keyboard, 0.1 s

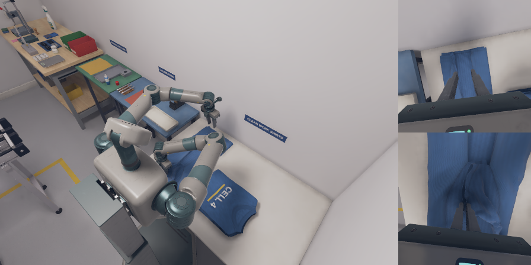R -225 1252 774, 0 100 0, 68 -1 -73, 9. L 92 1074 1057, 14 98 14, 71 0 -71, 40. Base. Camera 1276, 0 74 67, 100 0 0

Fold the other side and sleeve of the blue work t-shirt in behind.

R> z4
